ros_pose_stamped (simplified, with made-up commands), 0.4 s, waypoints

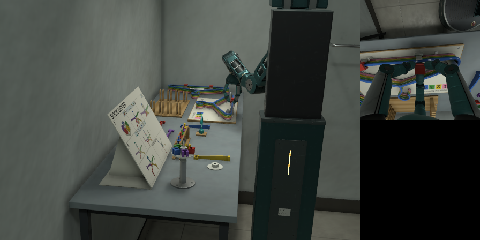R 533 219 931, 0 7 -100, -80 59 4, 23, tips 0 -20 151, 17 10 151, -17 10 151. Base. Camera -1723 239 1528, 95 11 -30, 12 -99 1
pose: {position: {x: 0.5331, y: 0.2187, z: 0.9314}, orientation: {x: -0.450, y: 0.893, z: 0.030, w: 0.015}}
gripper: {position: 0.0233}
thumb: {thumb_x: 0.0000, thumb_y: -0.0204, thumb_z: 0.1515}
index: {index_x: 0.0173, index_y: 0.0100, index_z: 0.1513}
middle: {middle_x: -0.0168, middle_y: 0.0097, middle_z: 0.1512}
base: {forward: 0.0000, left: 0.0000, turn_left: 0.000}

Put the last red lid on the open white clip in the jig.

pose: {position: {x: 0.5331, y: 0.2203, z: 0.9253}, orientation: {x: -0.486, y: 0.874, z: 0.000, w: 0.001}}
gripper: {position: 0.0083}
thumb: {thumb_x: 0.0010, thumb_y: -0.0082, thumb_z: 0.1457}
index: {index_x: 0.0046, index_y: -0.0049, index_z: 0.1433}
middle: {middle_x: -0.0088, middle_y: 0.0017, middle_z: 0.1464}
